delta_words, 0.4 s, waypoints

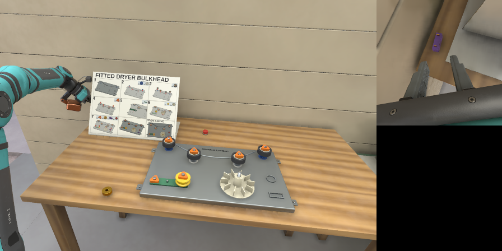R -464 525 1093, 59 76 28, 43 0 -90, 36. Camera 595, 2 50 86, 100 -4 0

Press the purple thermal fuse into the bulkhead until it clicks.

R right 18 down 8 away 11 tipaway 1 ccw 1
